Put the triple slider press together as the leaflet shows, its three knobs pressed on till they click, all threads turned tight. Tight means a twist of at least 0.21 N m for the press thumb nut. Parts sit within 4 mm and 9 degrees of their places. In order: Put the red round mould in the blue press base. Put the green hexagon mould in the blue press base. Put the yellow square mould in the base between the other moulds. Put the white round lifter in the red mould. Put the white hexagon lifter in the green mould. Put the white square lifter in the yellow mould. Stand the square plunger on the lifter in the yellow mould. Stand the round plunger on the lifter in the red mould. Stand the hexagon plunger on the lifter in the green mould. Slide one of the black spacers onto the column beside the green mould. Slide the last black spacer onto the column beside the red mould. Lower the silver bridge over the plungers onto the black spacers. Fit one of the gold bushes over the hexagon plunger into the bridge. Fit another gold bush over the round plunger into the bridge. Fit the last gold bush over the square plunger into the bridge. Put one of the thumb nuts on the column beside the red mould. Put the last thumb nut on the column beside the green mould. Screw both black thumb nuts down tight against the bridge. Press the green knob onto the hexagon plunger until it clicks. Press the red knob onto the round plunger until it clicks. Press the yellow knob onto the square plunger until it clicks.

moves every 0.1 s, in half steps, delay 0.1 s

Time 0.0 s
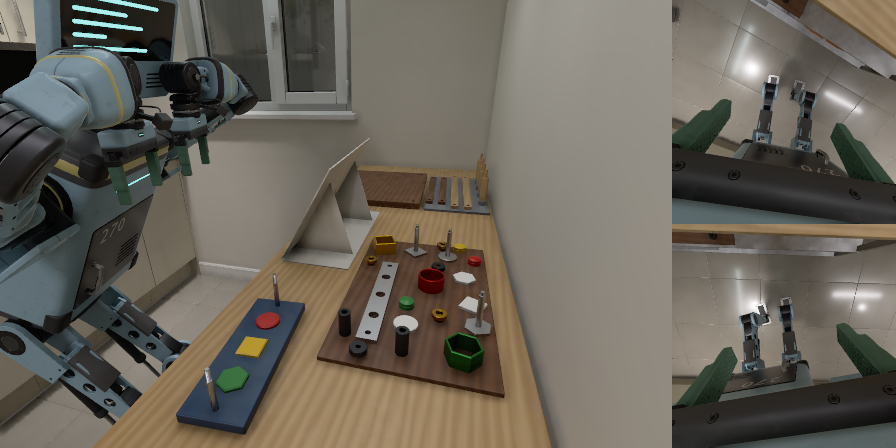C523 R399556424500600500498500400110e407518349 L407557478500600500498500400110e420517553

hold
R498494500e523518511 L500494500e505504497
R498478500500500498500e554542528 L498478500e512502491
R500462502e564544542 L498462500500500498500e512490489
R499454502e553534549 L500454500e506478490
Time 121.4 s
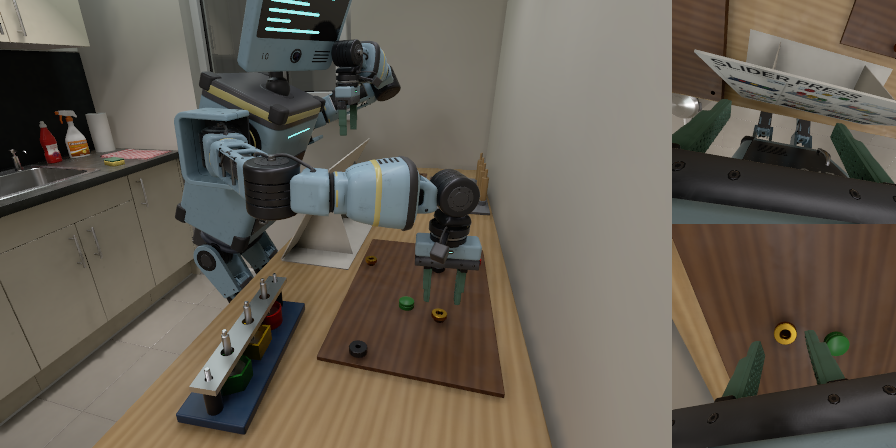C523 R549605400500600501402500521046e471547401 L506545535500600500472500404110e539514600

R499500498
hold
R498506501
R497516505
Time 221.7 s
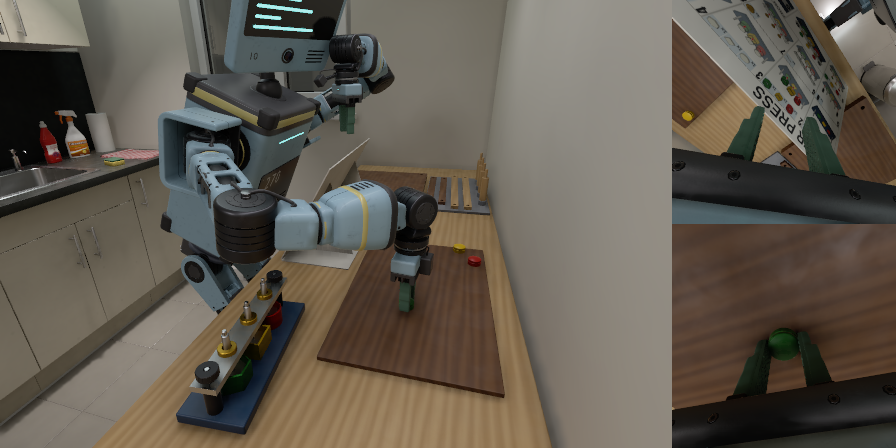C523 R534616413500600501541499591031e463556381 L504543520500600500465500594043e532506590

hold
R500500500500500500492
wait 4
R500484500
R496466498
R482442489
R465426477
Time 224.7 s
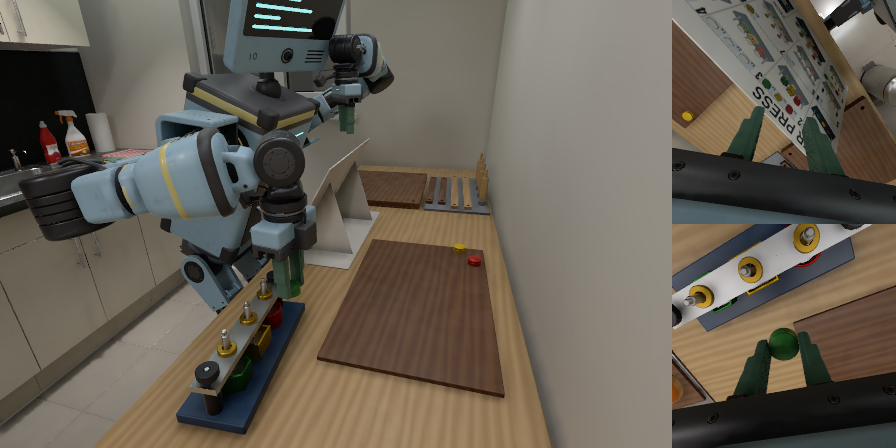C523 R480583377500600501541499591031e404542373 L504543520500600500465500594043e532506590

R449492468 L532500525
R421502451499502498500 L539500533
R413514445e416494535 L544500536e492512546
R418520447e428498536 L543498535e483498551
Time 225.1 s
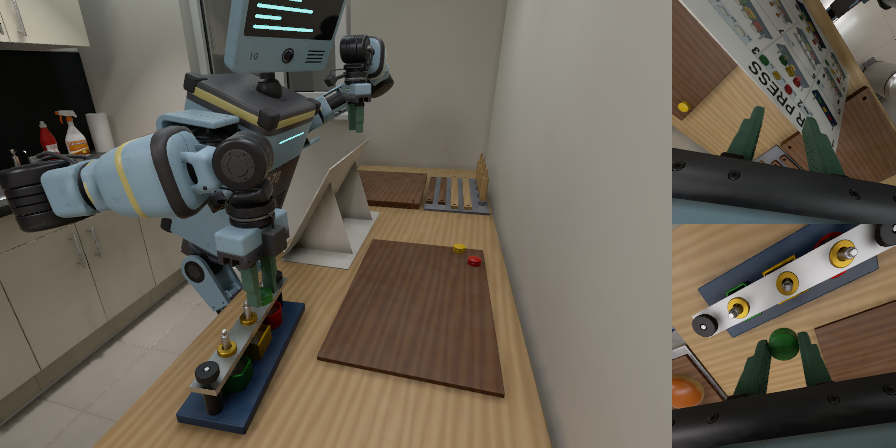C523 R467582369501600501542499591031e393540376 L512543526500600500465500594043e532510596

R439522460 L535498528e484496537
R464520476500502500500 L524500519
R485512489 L513500510
hold
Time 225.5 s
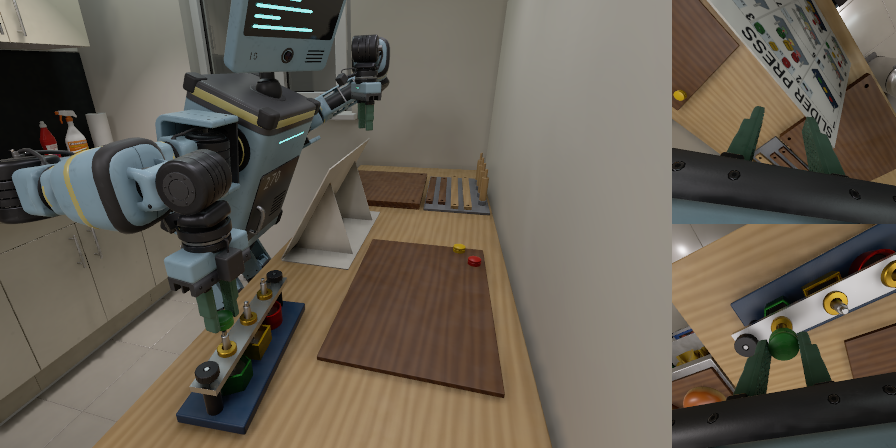C523 R456587361501600501543499590031e381540382 L519543531500600500465500594043e529510604

hold
R500500500
R500500500500500500490 L500500500
R502506499
R502510499498500501500
R502514499
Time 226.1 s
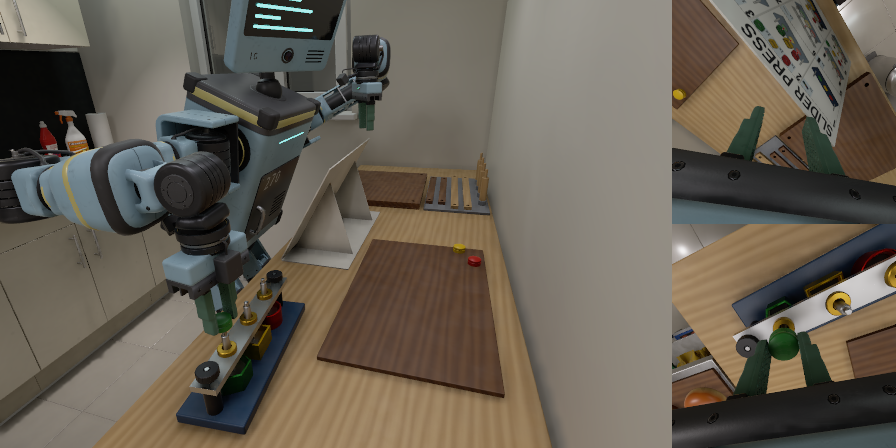C523 R456587361501600501543499590031e381539382 L519543531500600500465500594043e529511605

R501518502
R500520500
R500520500
R498522501
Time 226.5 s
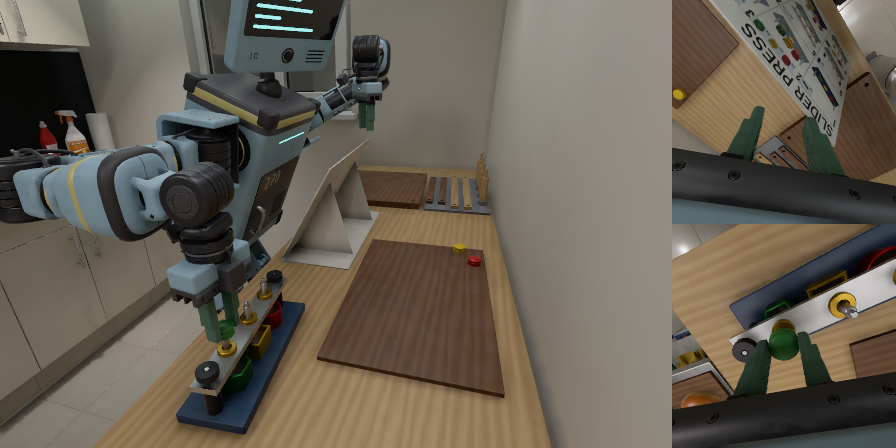C523 R456590361501600500543500590031e381539382 L519543532500600500465500594043e529511605

R500528500
hold
hold
R498526501
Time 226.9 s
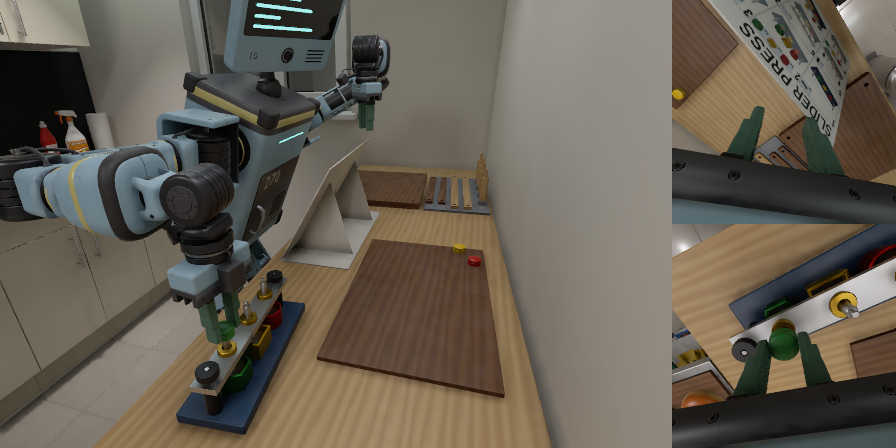C523 R456591361501600499543500590031e381539382 L519543532500600500465500594043e529511605

hold
R497524500
R497514500
R498502501503500503514
R498500501
hold
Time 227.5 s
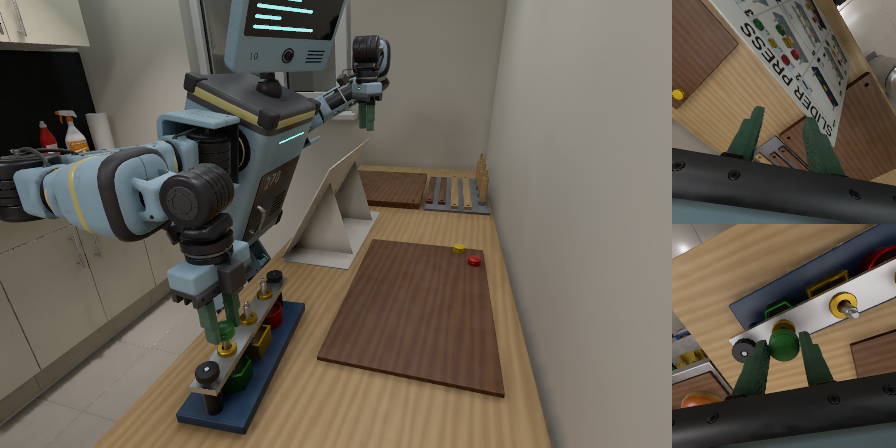C523 R456591361500600500543500590041e381539382 L519543532500600500465500594043e529511605

hold
R500496500
R502484499
R504470502
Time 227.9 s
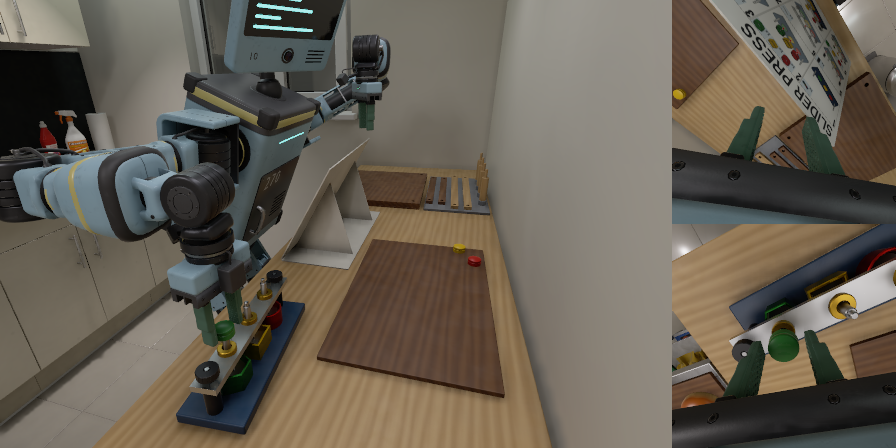C523 R456591361500600500543500590045e381539382 L519542532500600500465500594043e529511605

R526464518499498498500e519508489
R550466536499496498503
R573480551499492498500
R582496559500488497500
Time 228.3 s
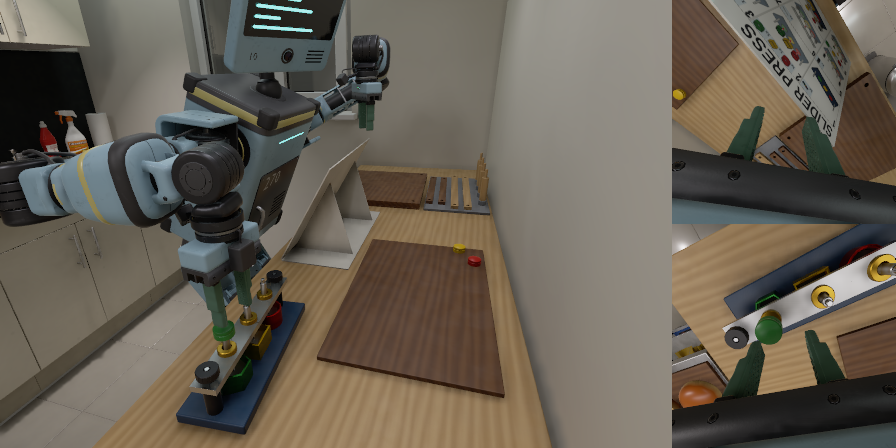C523 R462583365501600500541500591048e386540380 L519543532500600500465500594043e529511605

R586504563500484497500
R587504562500484497500
R587506562499482496500
R586508561499480496500
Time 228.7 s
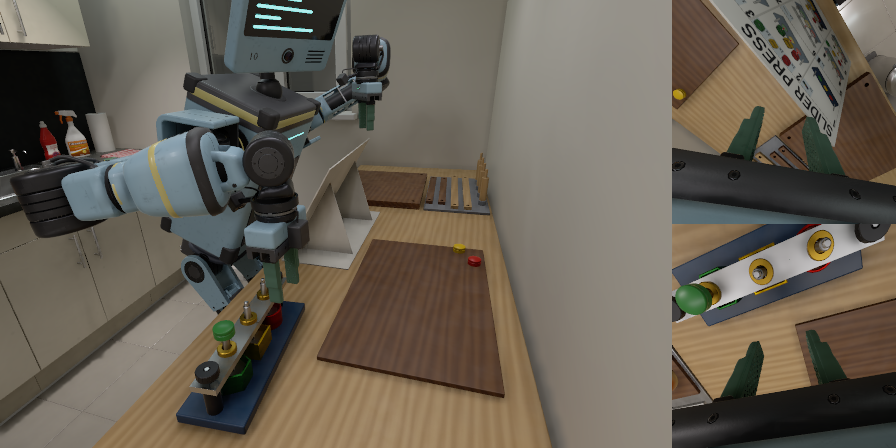C523 R480583378503600500531500595048e402542373 L519543531500600500465500594043e529511605

R585508562499478496500
R586508563500476494500
R586510561499478493500e588506498
R586510561498478494500
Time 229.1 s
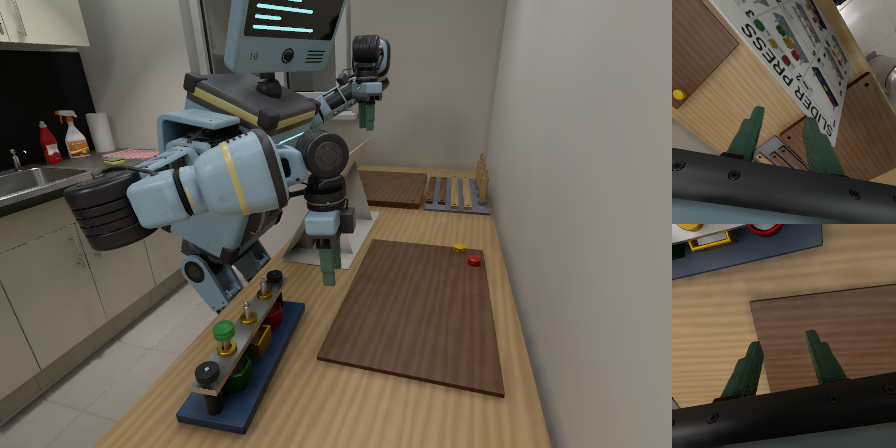C523 R499585392506600500515499599048e423545370 L519543531500600500465500594043e529511605

R586510561499478496500
R585512562502478496500
R585512562500478494500
R585512562500476494500
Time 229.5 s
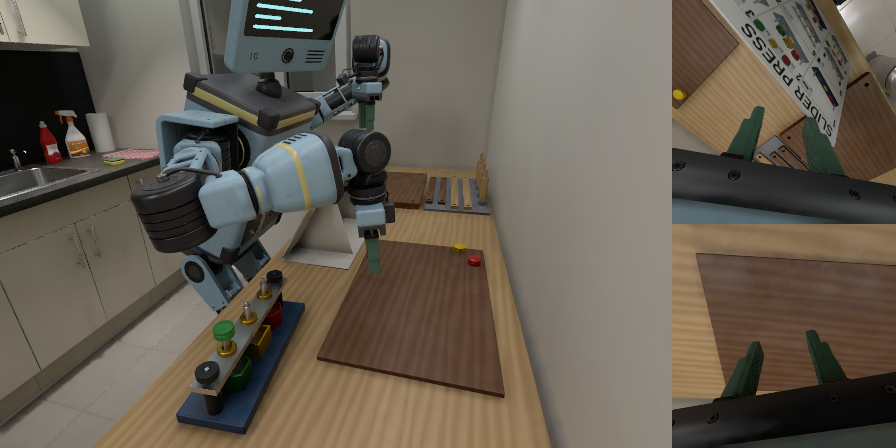C523 R518587406509600501498499600048e444547373 L519543531500600500465500594043e529511605

R585514562500478494500
R586516563500478494500e584504539
R585516562500478494500
R585514562500478494500
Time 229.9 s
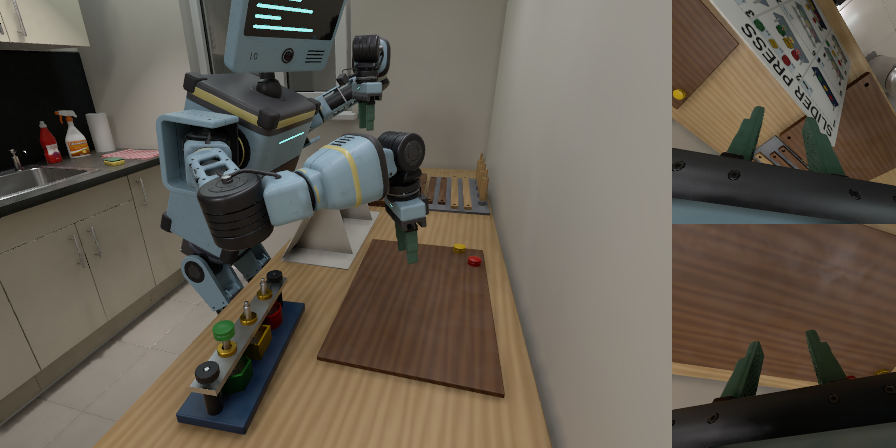C523 R537590420513599503481499598048e463549380 L519543531500600500465500594043e529511605

R585516562500476494500
R585516562500476494500
R585520562500478494500
R583522560500480494500
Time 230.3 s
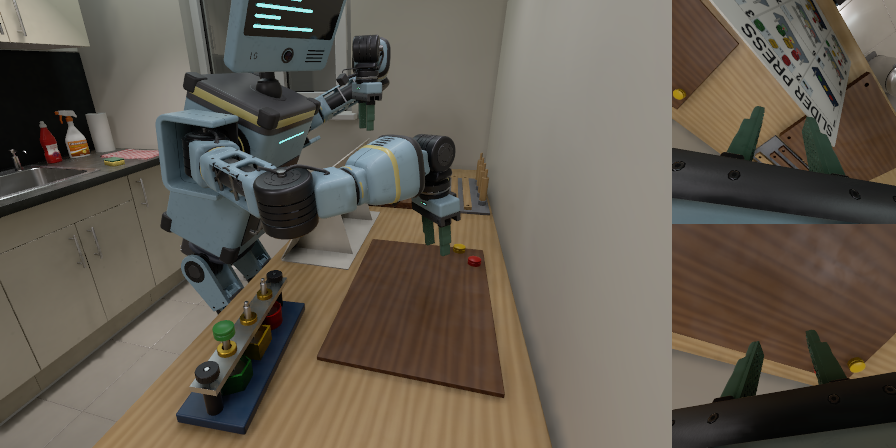C523 R555594434515599506464499593048e480551392 L519543531500600500465500594043e529511605

R583524560502480496500
R583524558502484496500
R581528557502486496500
R571532549500486494500
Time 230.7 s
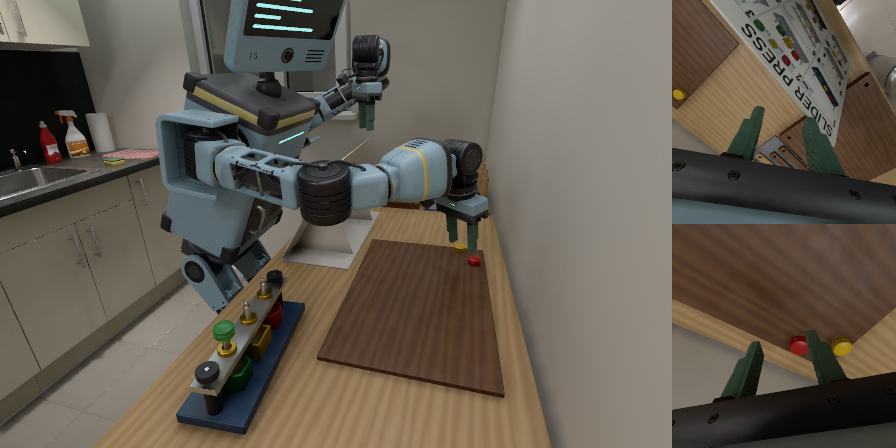C523 R574599448516598510451499587048e495552410 L519543531500600500465500594043e529511605

R552530537502490496500
R531522521500494497500
R515512508
hold
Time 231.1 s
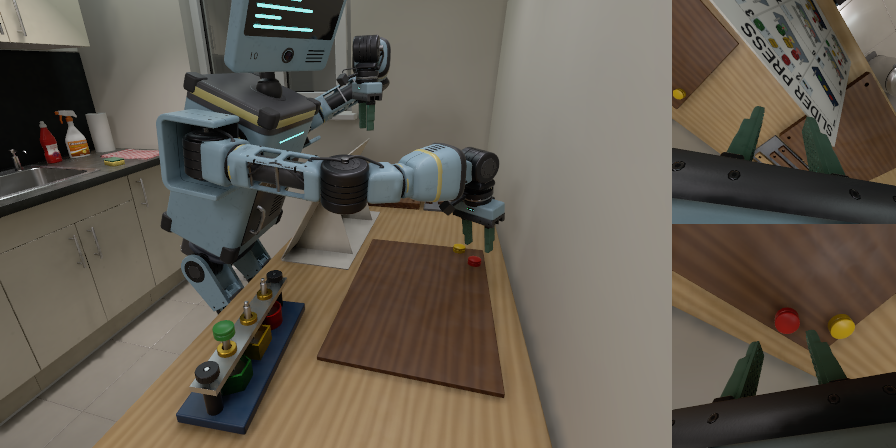C523 R585605457517598512444500583048e502554425 L519543532500600500465500594043e529511605

hold
hold
R497504505503500500500
R494508508504502502500
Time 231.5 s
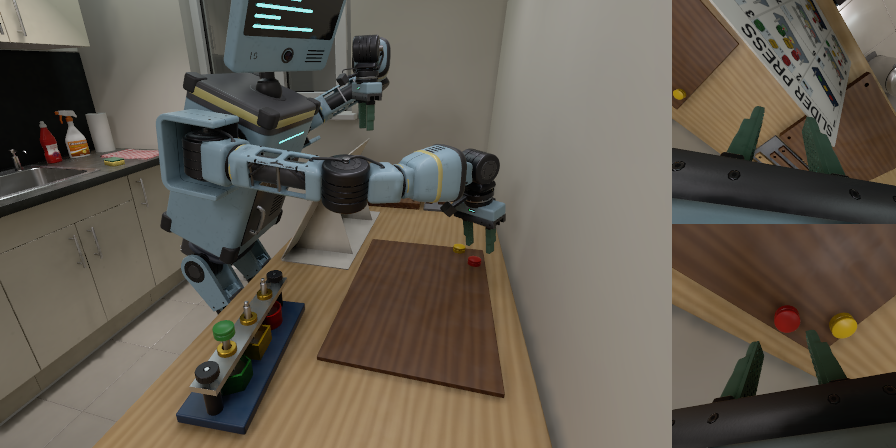C523 R586606457518598512444500583048e502554426 L519543531500600500465500594043e529511605

R495514507
R498520501501500502500
R500526500
R500528500
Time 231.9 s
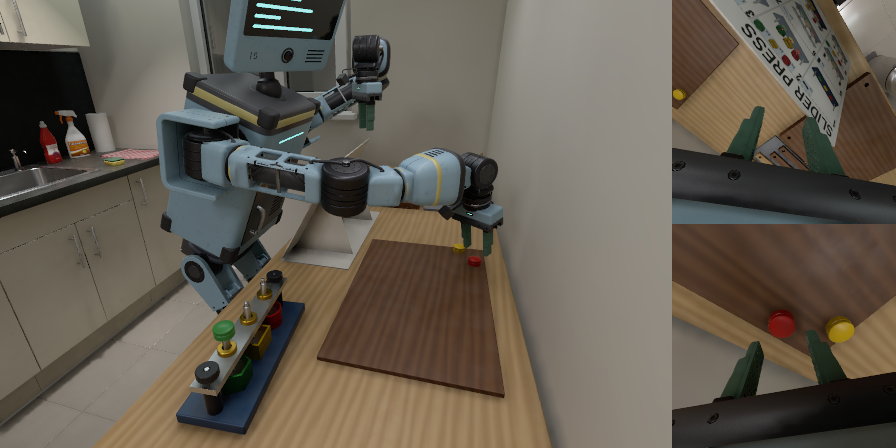C523 R585609458517598514444498583048e502556426 L519543531500600500465500594043e529511605

R498524501
R500520500
R500516500
R500514500
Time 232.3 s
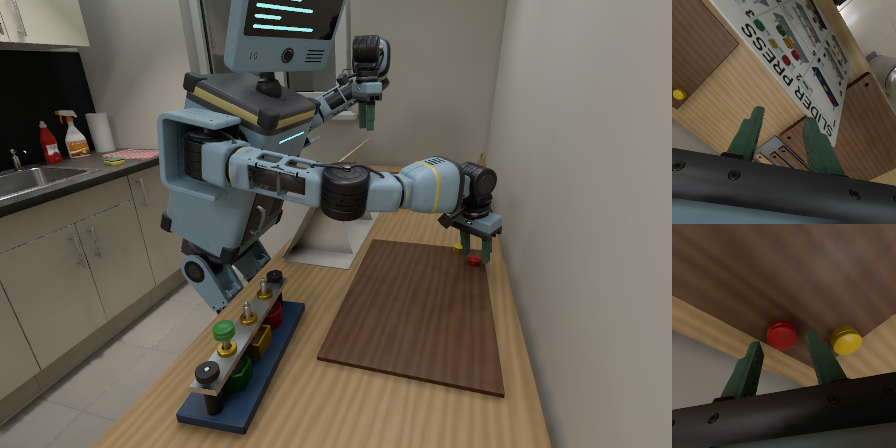C523 R585614458517598514444498583048e502558427 L519543531500600500465500594043e529511605

hold
hold
R500500500500500500475
hold
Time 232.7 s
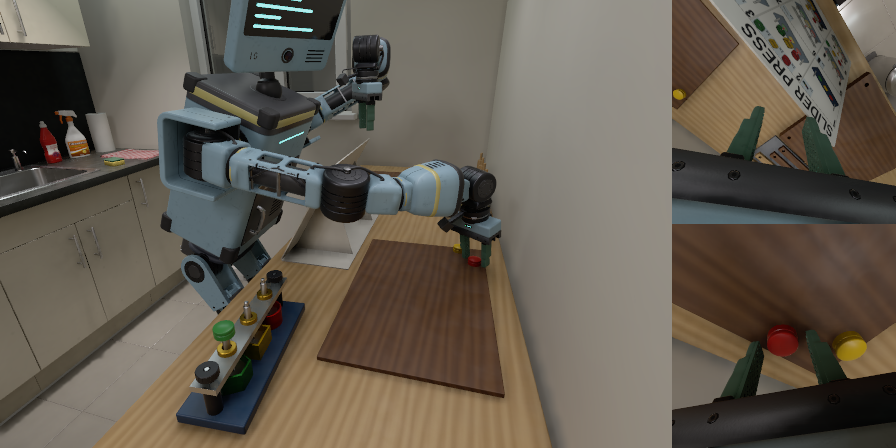C523 R585616458517598514444498583048e502559427 L519543531500600500465500594043e529511605

hold
hold
hold
hold
R500484500
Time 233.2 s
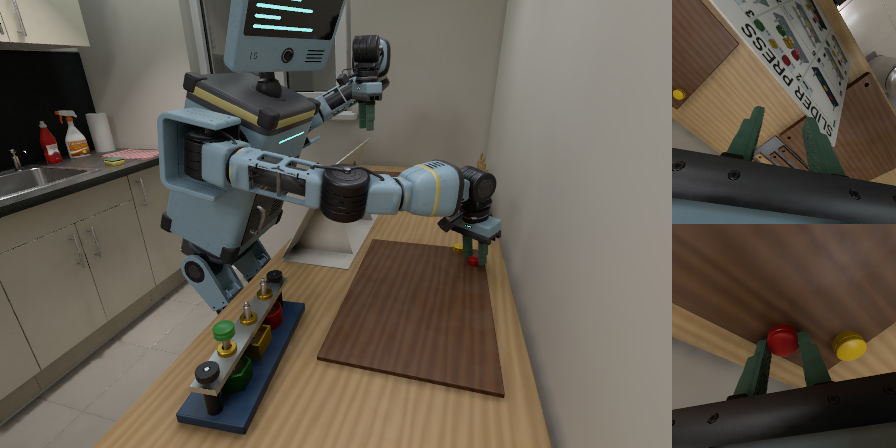C523 R585616458517598514444498583031e502559427 L519543531500600500465500594043e529511605

R495464497
R475442487
R452432478500498500500
R430436468500496500500
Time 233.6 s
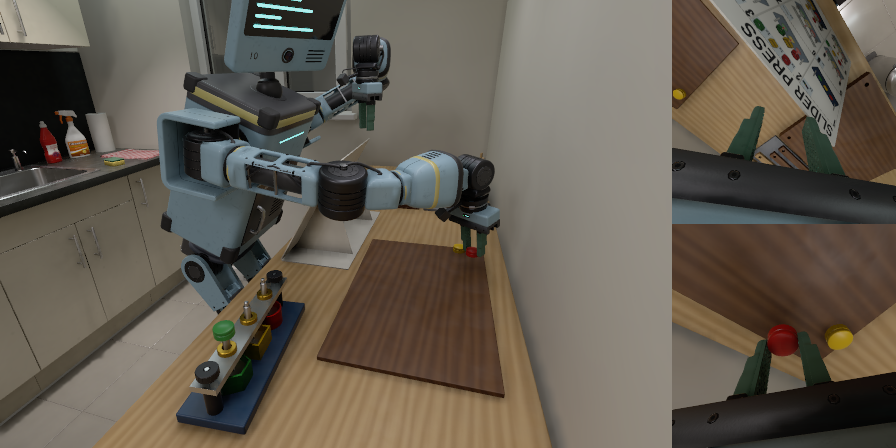C523 R581607457517598514444498583031e501556422 L519543532500600500465500594043e529511605

R414448461501496502500
R405458457501494502500
R405464457501494502500
R404470456503494503500
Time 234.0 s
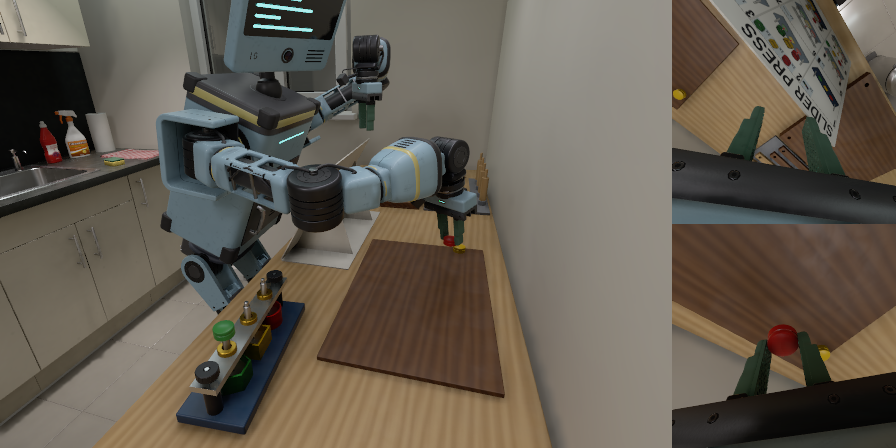C523 R563595448517597514441499581031e489553402 L519543531500600500465500594043e529511605

R403472454501492504500
R401476455500492503500
R401478455501494502500
R401480455501494502500
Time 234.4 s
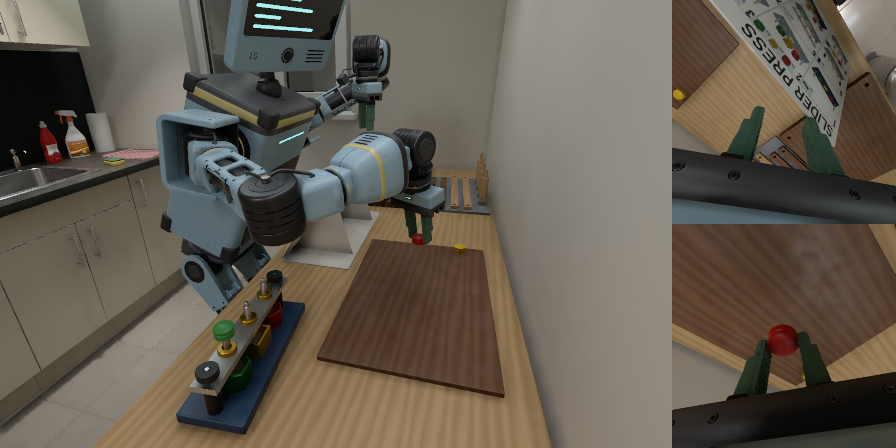C523 R542589438516598515437499578031e473551387 L519543531500600500465500594043e529511605

R400480454501492502500e406484449
R400484454501492502500
R402486453501494502500
R402486453501494502500
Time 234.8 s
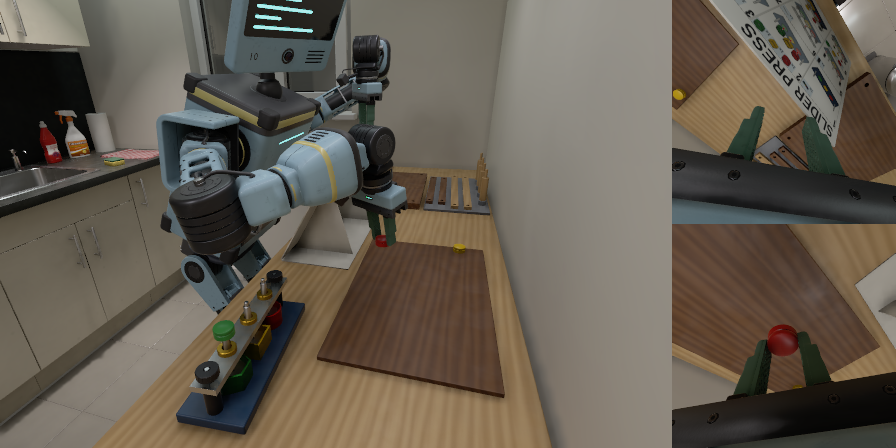C523 R520586427516597516433498574031e453549375 L519543531500600500465500594043e529511605

R400486454501492502500
R400488454500492503500
R402490453500494503500
R402490453500494500500
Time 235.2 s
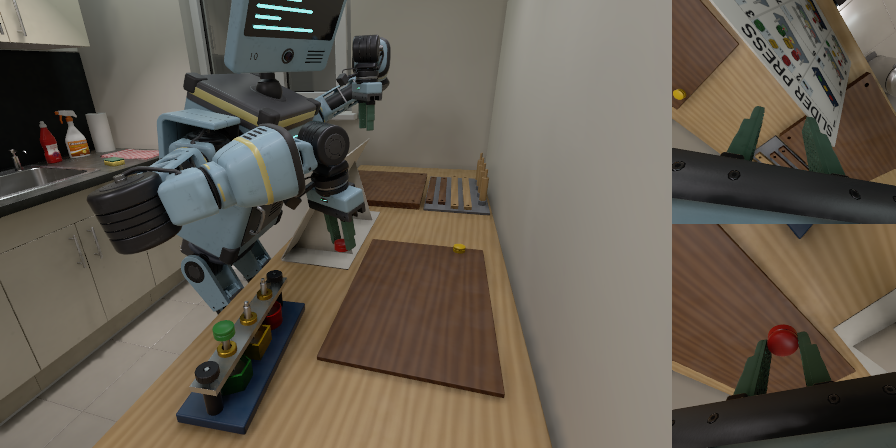C523 R499583417514598517429498571031e428546370 L519543531500600500465500594043e529511605

R401492455500494500500
R400494454501494502500
R403498454501494502500
R407504456e383484551
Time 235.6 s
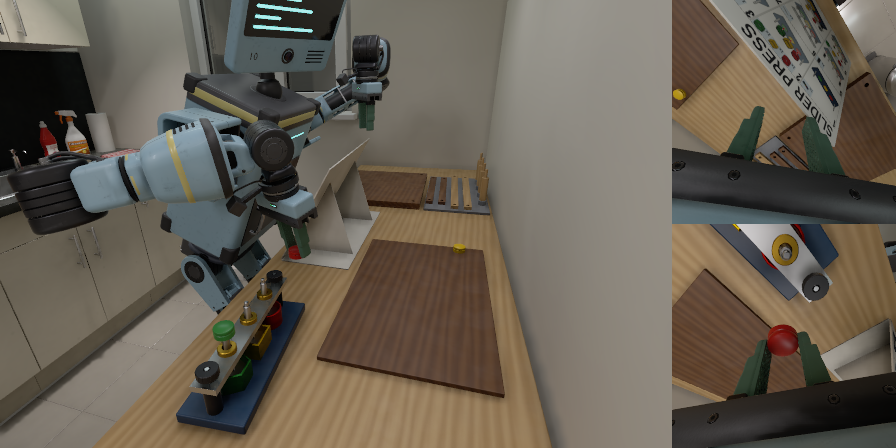C523 R477581406514597518426498567031e399540374 L519543531500600500465500594043e529511605

R416512461500496500500e398492553
R451524476e445496534
R485532492
R499522498
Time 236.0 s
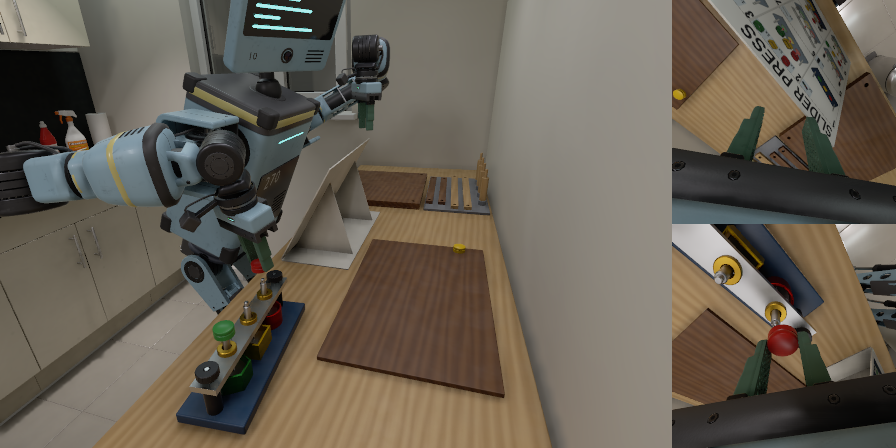C523 R463585400514597518424498566031e378538384 L519542532501600500465500594043e529511605

R502508499
R500500500
hold
hold
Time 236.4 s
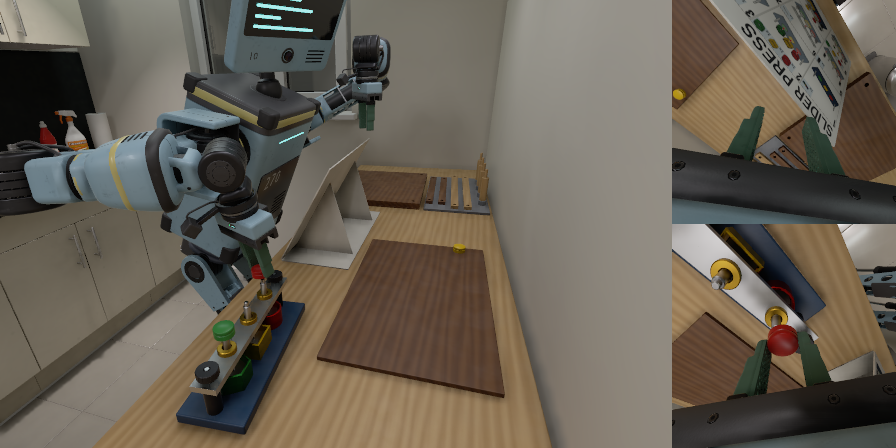C523 R463587399513597518425498566031e378537384 L519543531500600500465500594043e529511605

hold
hold
R503500500
hold
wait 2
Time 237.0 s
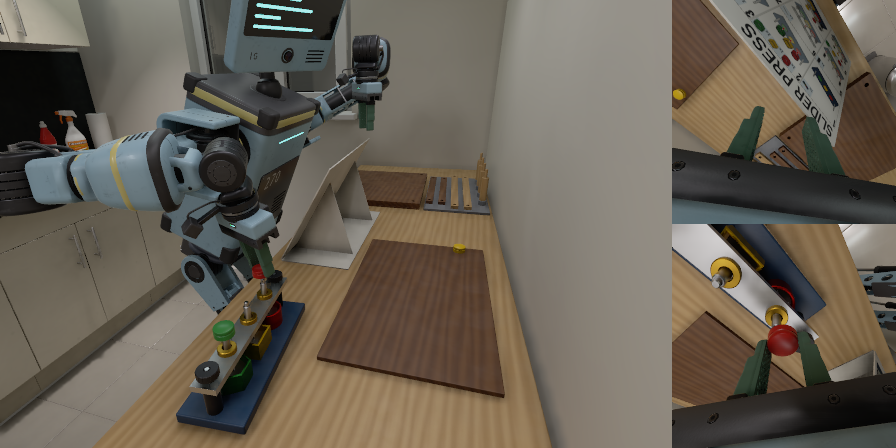C523 R463587399513597518425498566031e378537384 L519543531500600500465500594043e529511605

R500500494498500501490
R502502490496500501500
R502506493
R502510499
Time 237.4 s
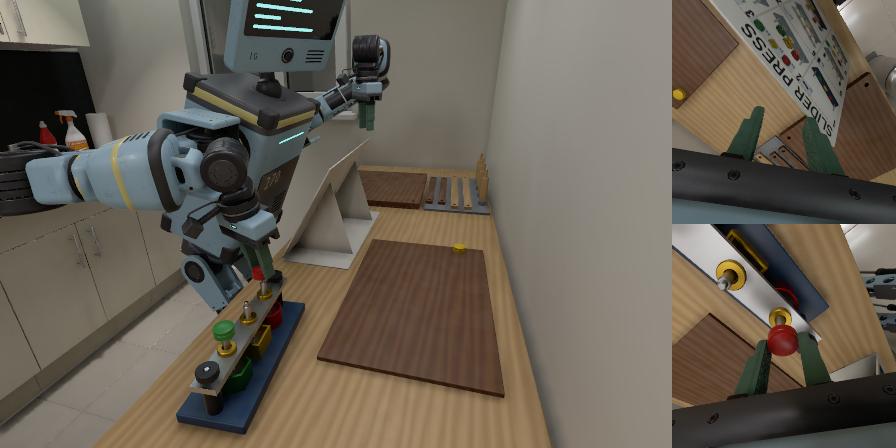C523 R464587398513598516425499566031e379537384 L519543531500600500465500594043e529511605

R500514500
R500516500
R500518500
R500520500
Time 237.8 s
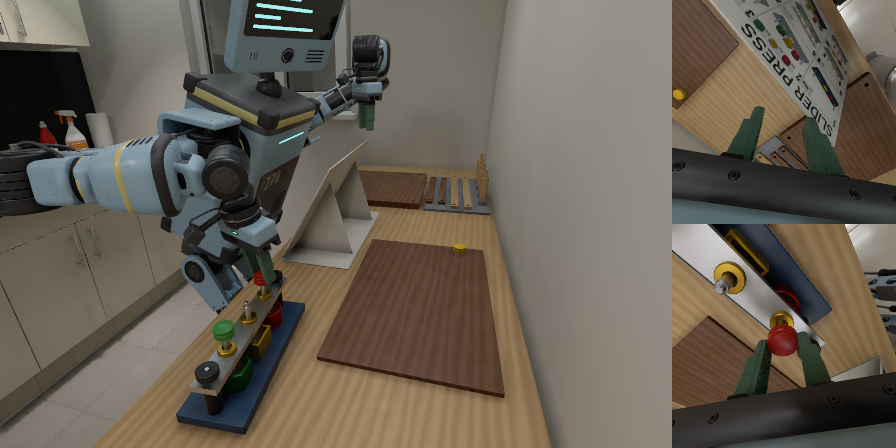C523 R464590398513598516425499566031e379537384 L519543531500600500465500594043e529511605

R499524498
R499528498
hold
R497526500
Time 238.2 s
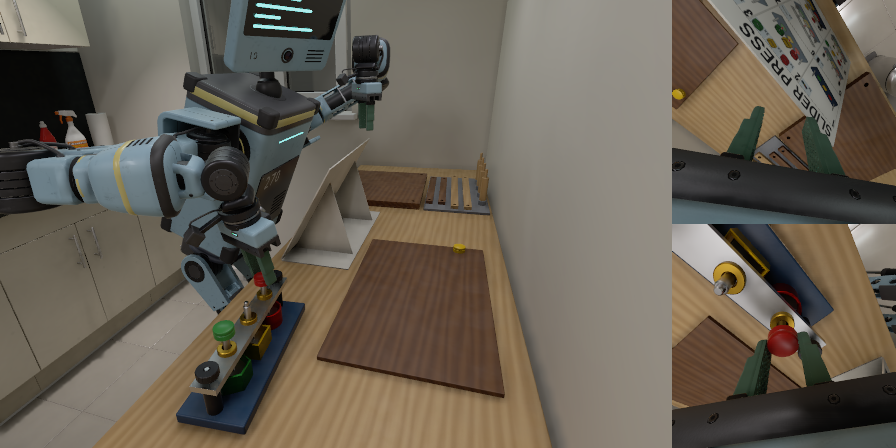C523 R464591398514598516425500566031e379537384 L519543532500600500465500594043e529511605

hold
hold
R498512501
R497504500501500502515
R497502500
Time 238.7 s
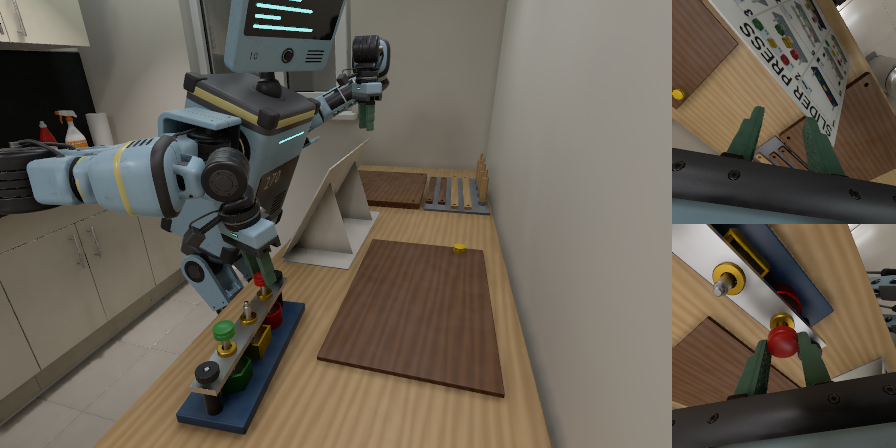C523 R464591398514598516425500566030e379537384 L519543532500600500465500594043e529511605

hold
R501498502
R503496500
R504486502
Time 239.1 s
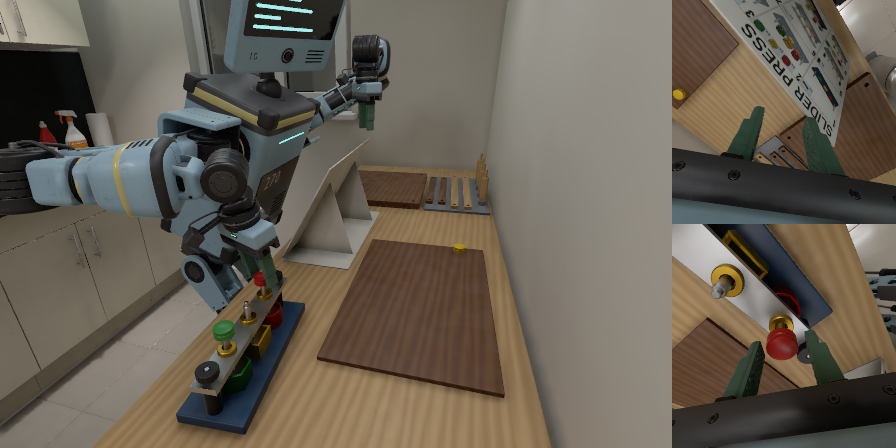C523 R463591398514598516425499566046e378537384 L519543532500600500465500594043e529511605

R511476507
R541478526
R569488544500502500503
R585498553500504500500
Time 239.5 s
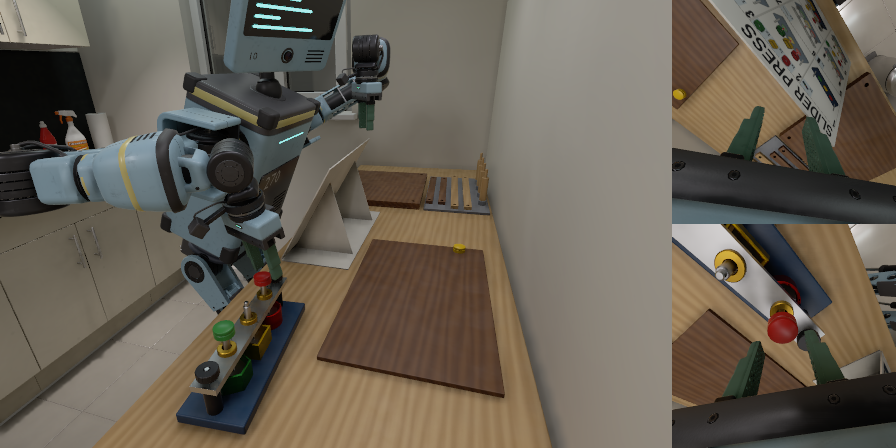C523 R467587401514598516425500566046e383537381 L519542532501600500465500594043e529511605

R589502555500504500500
R588504556500504500500
R588506556500506500500
R588508556500508500500e628524490
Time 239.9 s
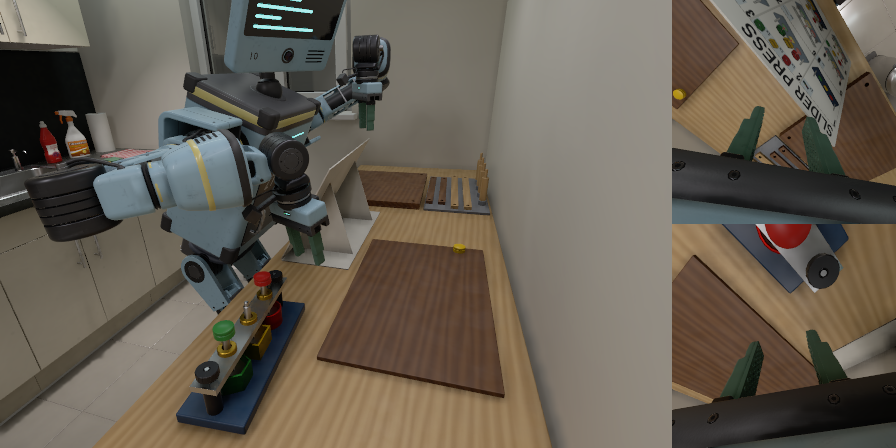C523 R487587413514598516427499568049e409543372 L519543531500600500465500594043e529511605

R588508556499506498500e621518499
R589508555499506498500
R588510556500506500500
R588512556502506499500
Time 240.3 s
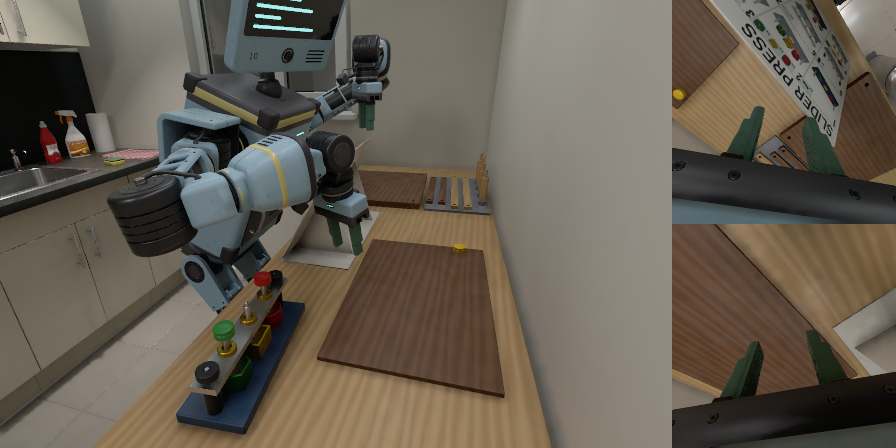C523 R506589426514598515431499572049e437548371 L519542531501600500465500594043e529510605

R588512556500508497500
R587512555499508498500
R588514556499506498500e596504547
R587514555499506498500
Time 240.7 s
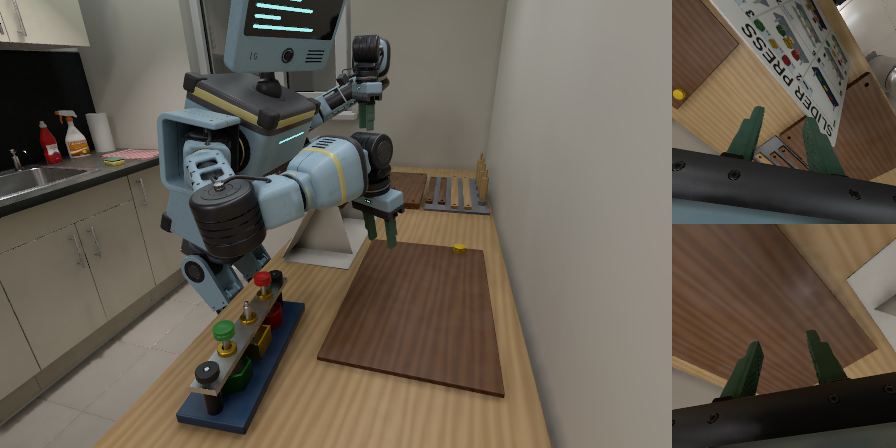C523 R525591438515598514435499576049e461552379 L519543531500600500465500594043e529511605

R588514554500506497500
R588514554500506497500
R587518555499508498500
R588518554499508498500
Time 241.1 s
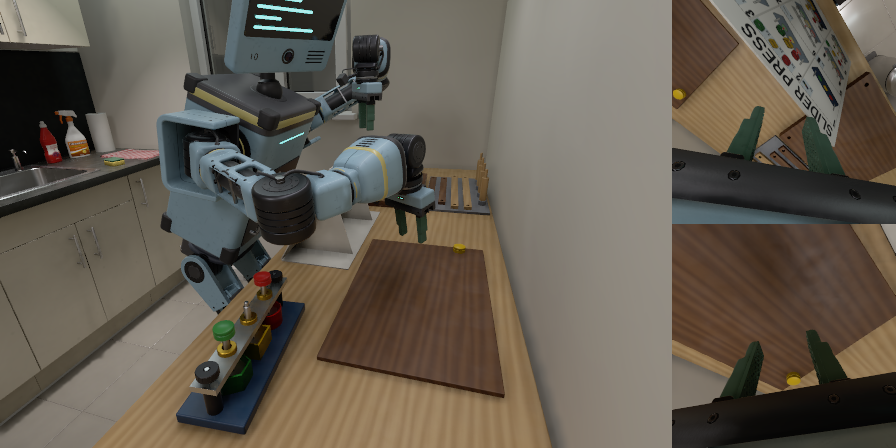C523 R545595451516598513438499579049e480553392 L519543531500600500465500594043e529511604

R588520554500506497500
R588522554500506497500
R587524552
R583526550500504497500
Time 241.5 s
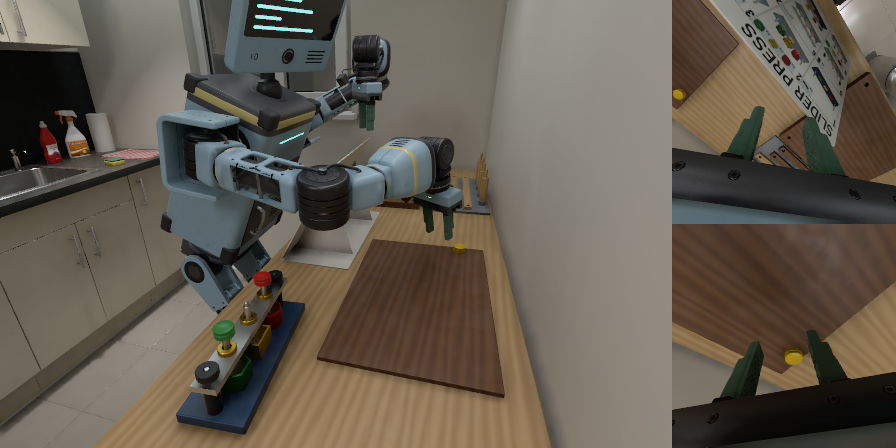C523 R564599464517598512443499582049e494554409 L519543531500600500465500594043e529511604

R576530546500504497500
R557528533
R536522517499502498500
R517512504
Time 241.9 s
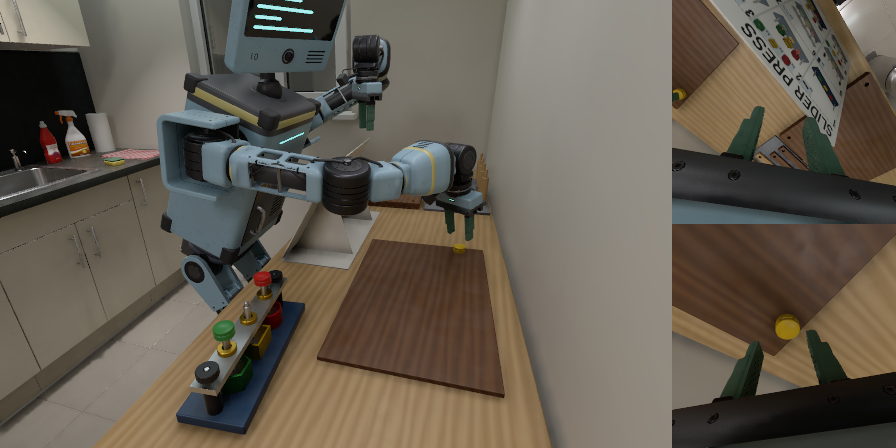C523 R579605474517598512445499583049e503555428 L519543532500600500465500594043e529511604

hold
hold
hold
R495504507503500500500
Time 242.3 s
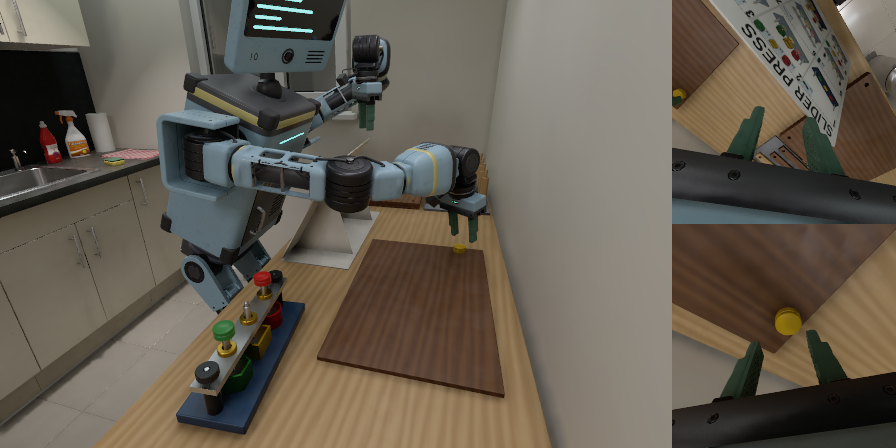C523 R581607475517598511445500584049e504555431 L519543531500600500465500594043e529511604

R492510512504500502500
R495518507
R500526503
R500530500
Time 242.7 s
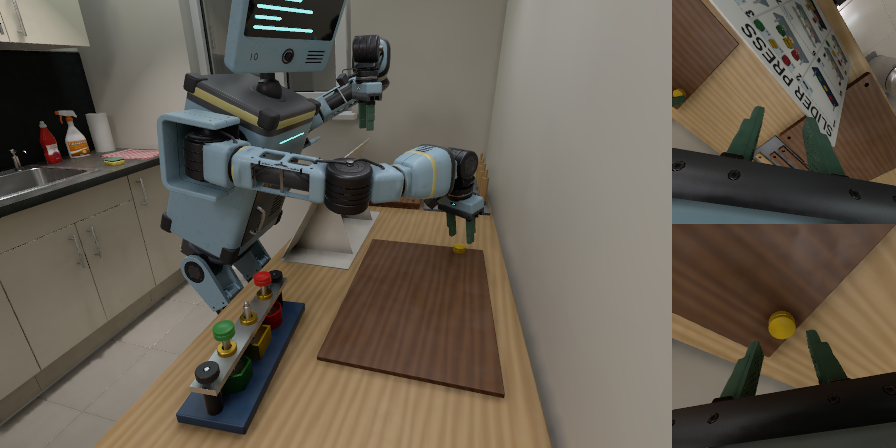C523 R580609476517598513445498584049e504557430 L519543531500600500465500594043e529511605

R500526500
R500522500
R498518501
R500510500
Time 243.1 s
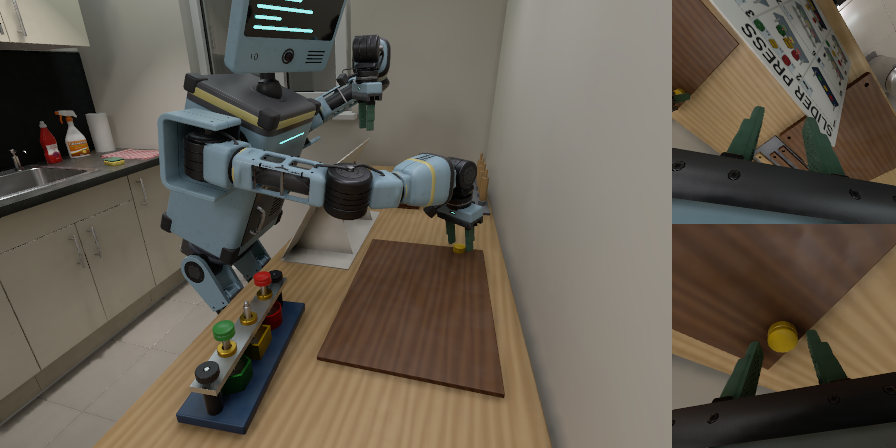C523 R580615476517598513446498584049e503560431 L519543531500600500465500594043e529511605

hold
R500500500
R500500500500500500474
hold
